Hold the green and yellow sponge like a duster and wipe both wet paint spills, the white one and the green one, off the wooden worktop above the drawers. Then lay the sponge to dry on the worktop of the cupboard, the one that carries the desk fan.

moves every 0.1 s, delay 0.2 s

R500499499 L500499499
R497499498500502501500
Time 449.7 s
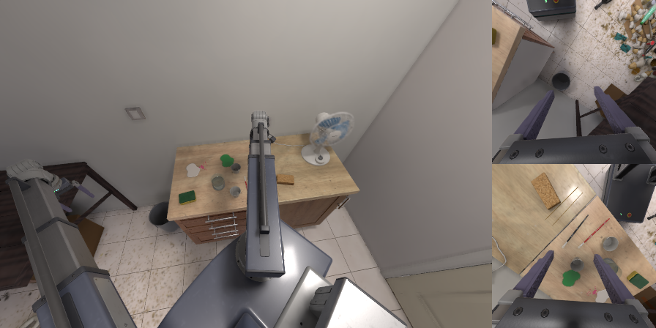C551 R517675410500600500435500424080e516612384 L316674338500600500434500424080e335612321

R493499497499504502500
R484499494499508503500
R476498491498512505500
R470498489497516507500
R467497488496518508500
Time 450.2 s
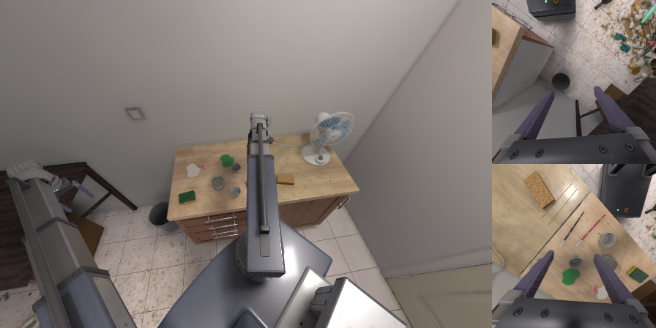C551 R512675408497600499429497430080e515612384 L316674338500600500434500424080e335612321

R466497488495518507500
R466496488495518507500
R466496488494518507500
R466495487494518507500
R467495488494518507500
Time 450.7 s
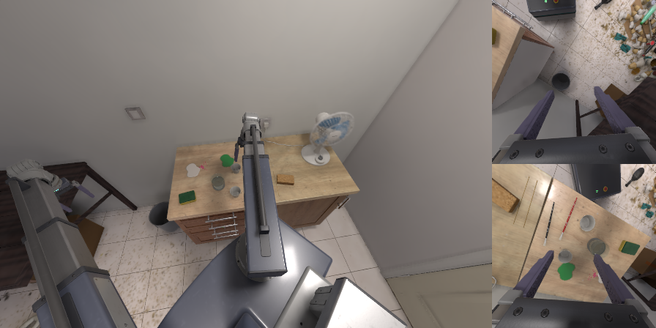C551 R496674403484599495412483455080e508612381 L316674338500600500434500424080e335612321

R467494488493518507500
R467493488492518507500
R467493488492517507500
R467493488492517506500
R468492488491517506500
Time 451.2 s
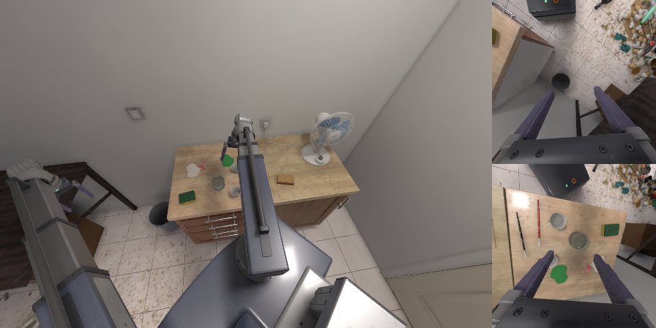C551 R479671397470595490406469487080e501612379 L316674338500600500434500424080e335612321

R468491488491517506500
R468491488490516506500
R468490488490516506500
R468490489489516506500
R469489489489516506500
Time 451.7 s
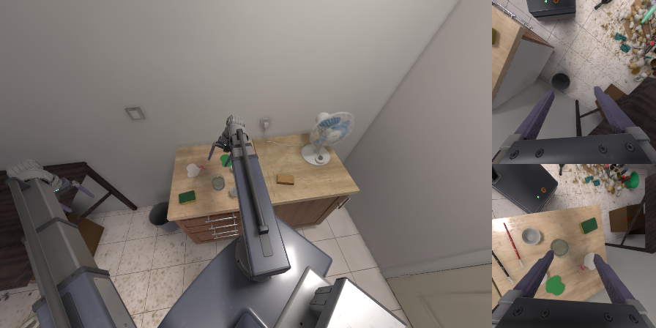C551 R463668391457589486410461520080e495612376 L316674338500600500434500424080e335612321

R469489489488516505500
R469488488488515505500
R469488489488515505500
R469487489487515505500
R470487489486515505500
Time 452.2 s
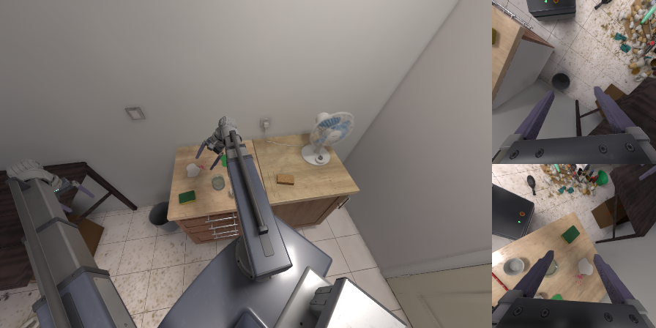C551 R447663386445582482424460551080e488612373 L316675338500600500434500424080e335612321

R471487489486514505500
R471486489486513505500
R471486489486513504500
R472486490485513504500
R472485490485513504500
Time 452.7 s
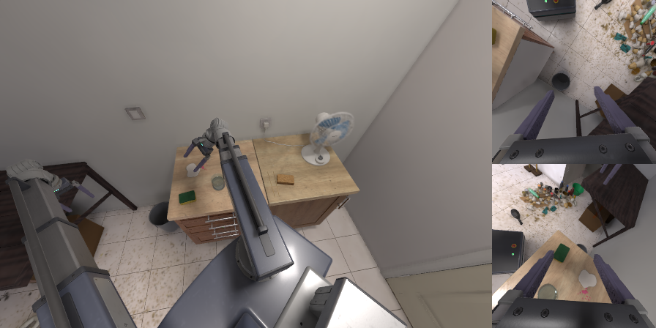C551 R430657380434571478444472578080e480612370 L316675338500600500434500424080e335612321

R472485490485512504500
R473485490485511504500
R475485490485510504500
R479486492487509503500
R486490494491506502500
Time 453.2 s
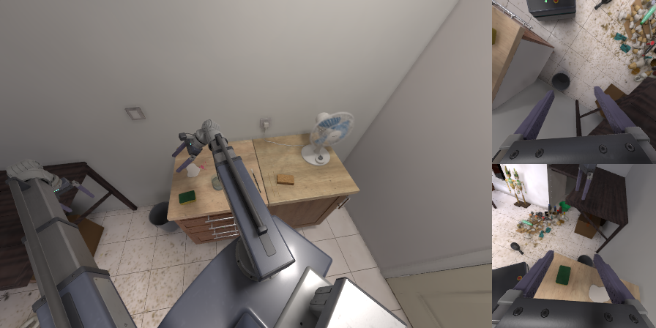C551 R417650376425561475463492593080e474612368 L316675338500600500434500424080e335612321

R492494497495504501500
hold
R500498499
hold
hold
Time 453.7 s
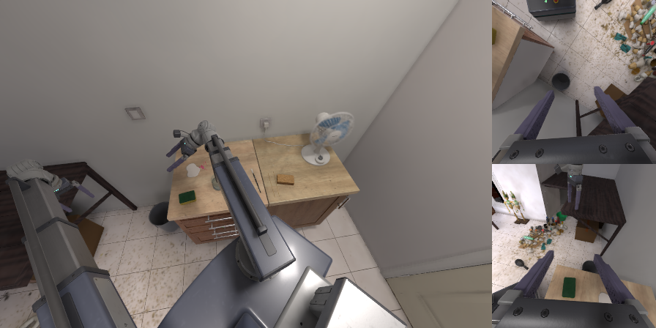C551 R412648374422557475469500595080e472612367 L316675338500600500434500424080e335612321

hold
hold
hold
hold
R501499499500500500500
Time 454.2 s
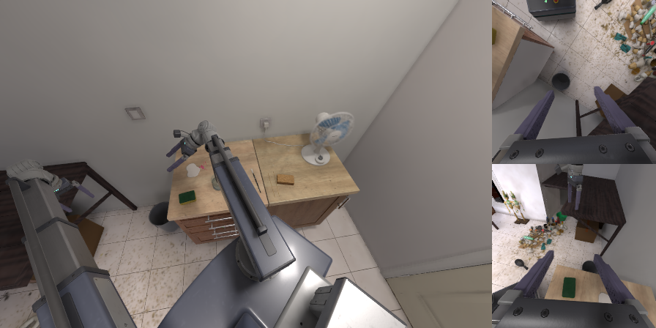C551 R413648374422557475469500595080e472612367 L316675338500600500434500424080e335612321

R501501499 L500501500
R501505499e500506501 L500505500e500506500
R500510500e500512501 L500511500e500512500
R500515500e500516501 L500515499e500516500
R500519500e500520501 L501519499e500520500
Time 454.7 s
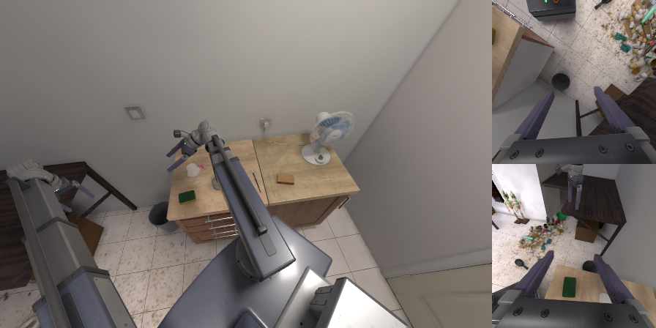C551 R413648374422557475469500595080e472612367 L316675338500600500434500424080e335612322

R500523499e499522500 L501523499e500522500
R500526499e499524500 L500527500e500524500
R500528499e498524500 L500529500e500524500
R500527499e499524500 L500529499e500524500
R500527499e499524500 L501529499e500524499
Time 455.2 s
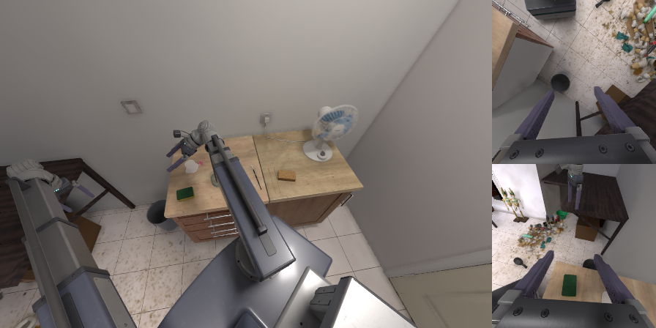C552 R410654372422558474469500595080e469617366 L314680336500600500435500424080e333617319

R501527499e499524500 L500530499e500524500
R501526500e499524501 L500530500e500524500
R500525500e500524501 L500530500e500524500
R500525500e500524501 L500530500e500524500
R500526499e500524500 L500530499e500524500
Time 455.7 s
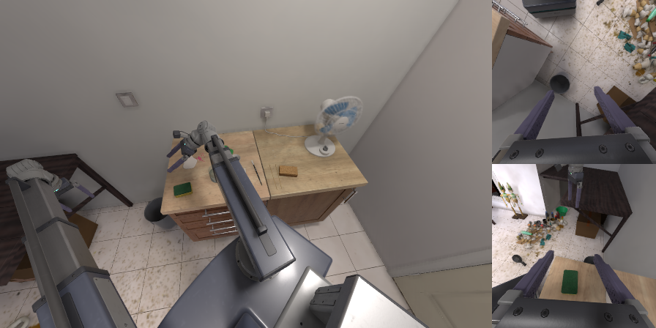C552 R408654374423558475469500595080e467616367 L311680337500600500435500424080e330616320

R500526499e500524500 L500529499e500524500
R500526499e500524500 L501530499e500524500
R501526499e500524500 L501530500e500524500
R501526499e500524500 L500530500e500524500
R500525500e500524501 L500529500e500524500
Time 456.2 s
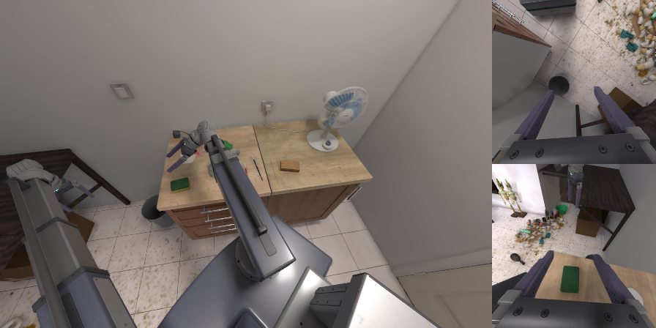C550 R410652372422558476471500596080e469615364 L313678337500600500433500425080e332615320

R500525500e499524501 L500529499e500524500
R500526500e499524501 L500530499e500524499
R501526499e500524500 L500529499e500524500
R500526499e500524500 L500530500e500524500
R500525499e500524500 L501529500e500524500
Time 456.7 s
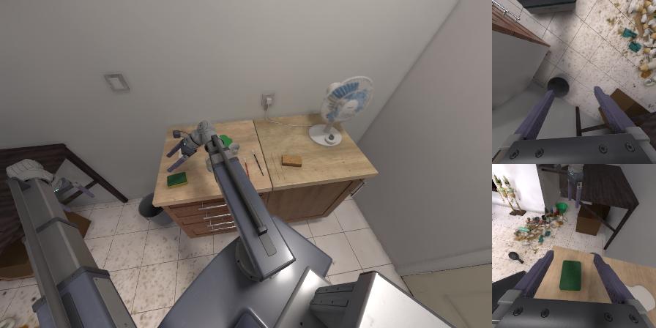C551 R415651372423558474469500595080e474613365 L319677335500600500435500424080e338613318

R500526500e499524501 L501530500e500524500
R500526500e500524501 L500530499e500524500
R501526500e500524501 L500530499e500524500
R500525499e500524500 L500529499e500524500
R500523499e501524500 L500527500e500524500
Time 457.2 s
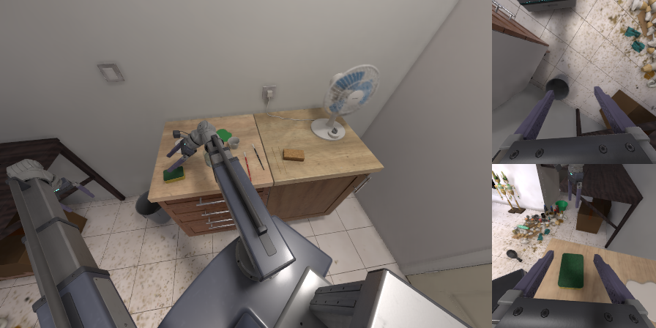C551 R410652372423558475469500595080e469614365 L314678336500600500434500425080e333614319

R500519499e502524501 L500523500e500524500
R501514500e502518501 L500517500e500518500
R501509500e501512501 L501510499e500512500
Re500505501 L501504499e500505500
R500500499 Le500502500
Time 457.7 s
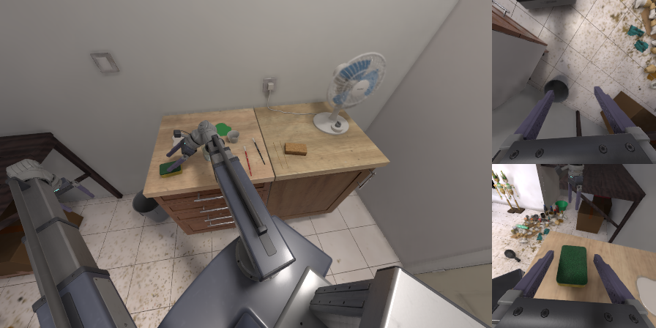C551 R407649371422557474468500595080e467613365 L311676334500600500435500424080e330613318

L500499500
hold
hold
R500502500500500499500
R499505499501500497500
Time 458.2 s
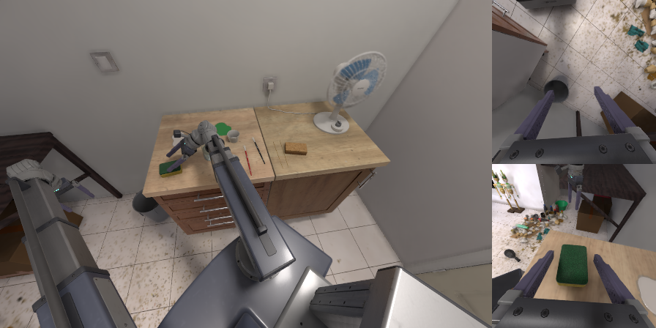C551 R410651371422557475469500595080e469615364 L314677335500600500435500424080e333615318

R498511499502500494500
R497514498503500492497
R496517498504500490500
R497517499504500490500
R497513499503500492496
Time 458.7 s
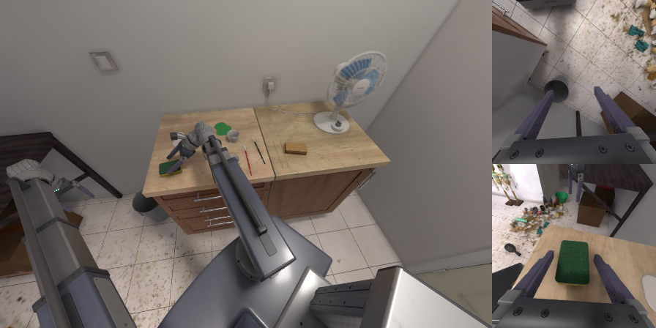C551 R409655371427564476469500595080e467615363 L314677335500600500435500424080e333615318

R499508499501500494497
R499504499
R500501500500500499497
hold
R501499500500500500497
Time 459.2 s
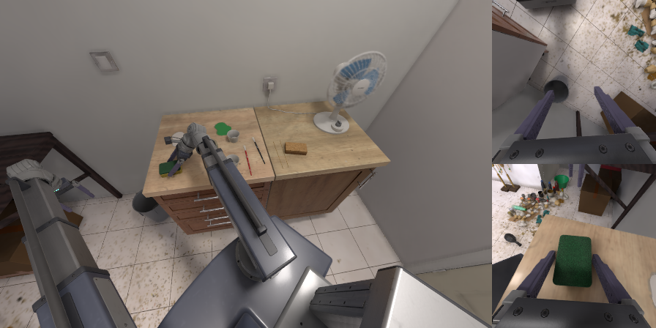C551 R408660371435573478469500595071e461615362 L314677335500600500435500424080e333615318

hold
R500499499500500500497
R500499499
R500499499501500500497
hold
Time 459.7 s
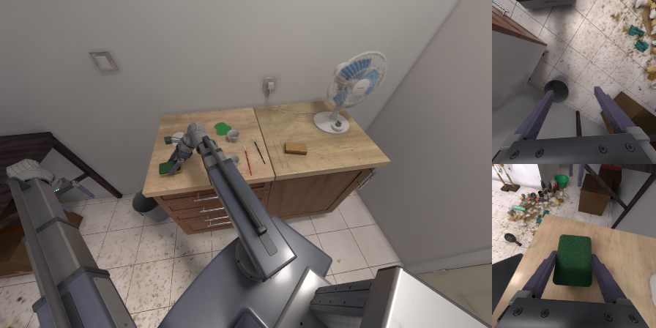C551 R408660370435573478469500595065e461615362 L314677335500600500435500424080e333615318

R500499500500500500497
hold
R501499500500500500497
hold
R500498500500500501497
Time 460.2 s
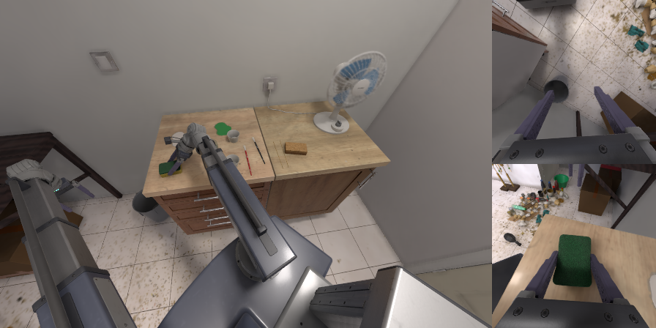C551 R408660371435573479469500595058e461615362 L314677335500600500435500424080e333615318

R499495501499501502500
R498491503498502505497
R496487506498503508500
R493485512498506509497
R487487520498510507500
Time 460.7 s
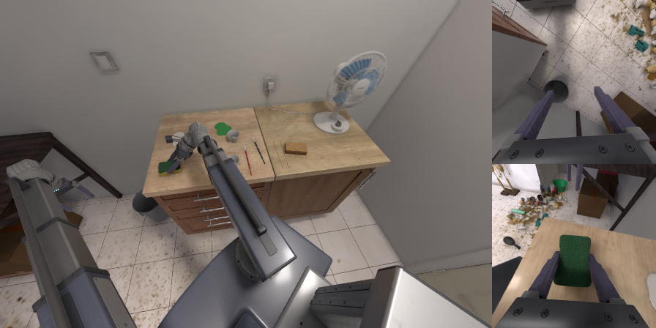C551 R407658372430568479471500596054e463615363 L314677335500600500435500424080e333615318

R482491527499514504497
R478496532500517502500
R478498534500519501500
R480498536500519500500
R485499538500519500500
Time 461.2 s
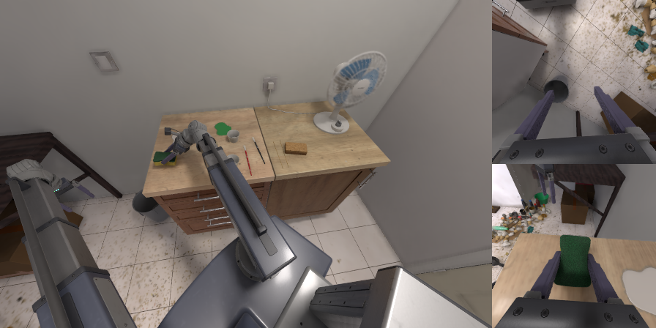C551 R399654384423563493492500600050e461615366 L314677335500600500435500424080e333615318

R494499539501519500497
R503498539501519500496
R510498540500520500500
R514499539500519500500
R514500537500518499500
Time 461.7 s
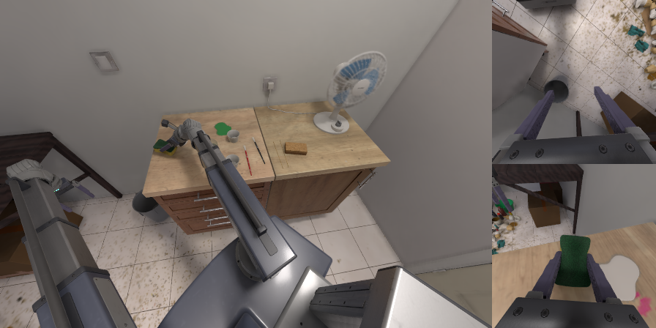C551 R396654403424563519524500597047e455615369 L314677335500600500434500424080e333615318

R512503532500515498500
R509507523498511496500
R506510515497507494500
R503512508496504493500
R501511504497502493500
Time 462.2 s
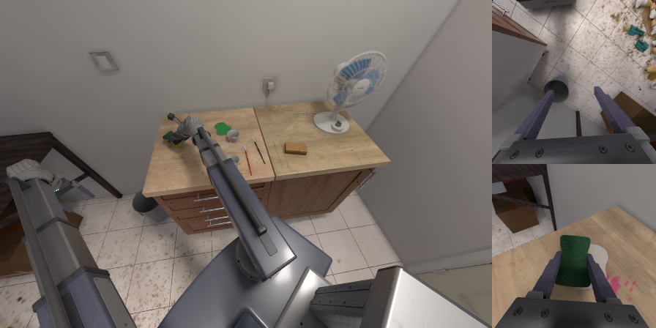C551 R401656419434566536548501588047e455615374 L314677335500600500435500424080e333615318

R501508502497502494500
R502505501
hold
hold
hold
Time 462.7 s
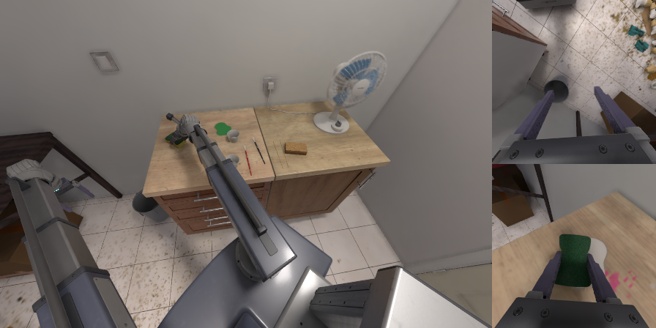C551 R402661421442573535552500586047e451615378 L314677335500600500434500424080e333615318

hold
hold
R501500501
hold
R502498502
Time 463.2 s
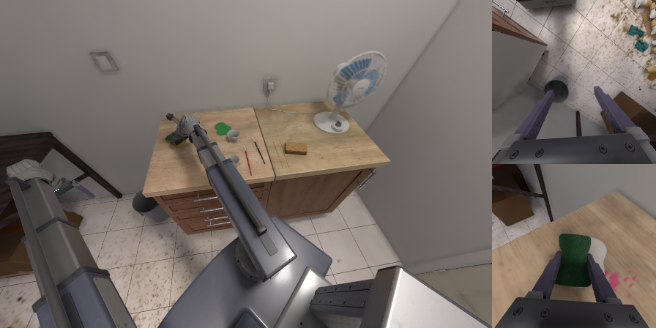C551 R402661421442573535552500586047e451615378 L314677335500600500434500424080e333615318

R503497503501500501500
R504493507502500503500
R504490513503500505500
R503491523503500504500
R502494530
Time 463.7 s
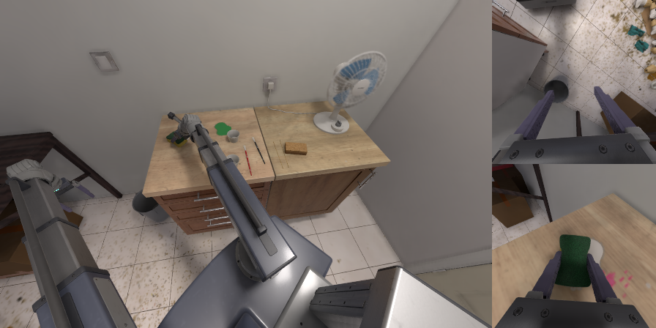C551 R403659423440571536552500586047e452615378 L314678335500600500434500424080e333615318

R503500530500500499500
R503505524498500497500
R502507513497500496500
R501506505497500496500
R500503499
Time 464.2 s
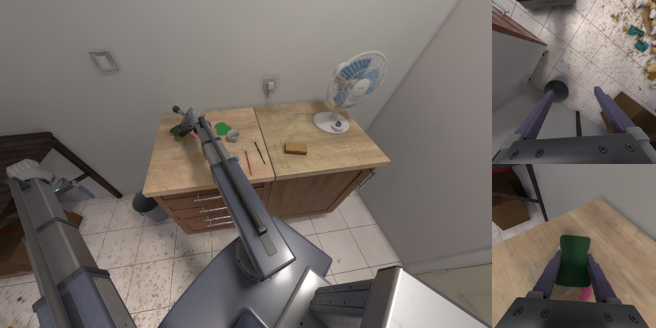C551 R404660437440572536552500586047e453615392 L314677335500600500435500424080e333615318

R499501498
R499500497
R498500496
R496499493
R494499489
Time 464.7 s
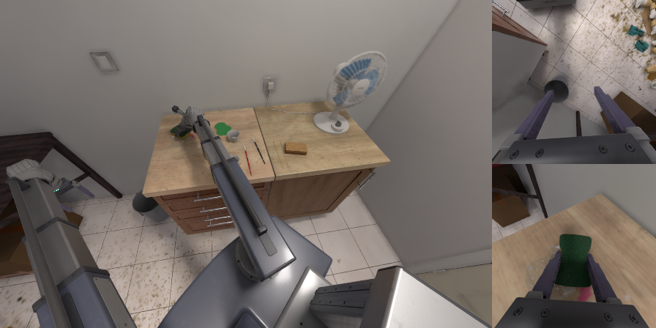C551 R404661436442573535552500586047e452615392 L314677335500600500435500424080e333615318

R491499484
R488499480
R486499478
R485499477
R486499478
